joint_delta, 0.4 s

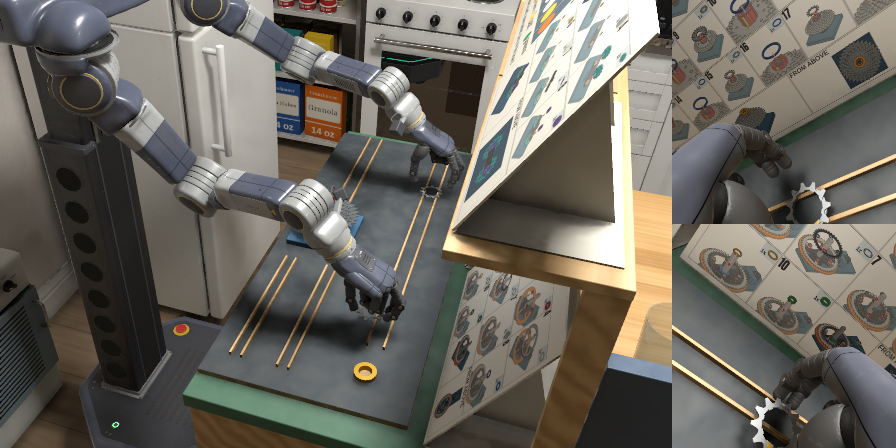R joints -28 37 50 83 -13 -72 -26, 596 -223 53, 1 0 -100, 100 2 1, 46, tips 15 16 125, 24 76 126, 6 77 125, -10 40 61, -21 39 55. L joints 39 53 -72 78 25 -68 44, 619 215 57, 1 1 -100, -99 -16 -1, 65, tips 15 -7 125, 24 -86 126, 6 -87 126, -10 -40 66, -21 -39 60. Torso joints 662. Base. Camera 780 -1077 899, -23 76 -61, 95 30 3

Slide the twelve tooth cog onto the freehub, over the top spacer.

R350441499641482428583485t500512499i499495500m500493499r500501496l500500497 L499500500499500501500499t500500500i500500500m500500500r500500500l500500500 B500500500
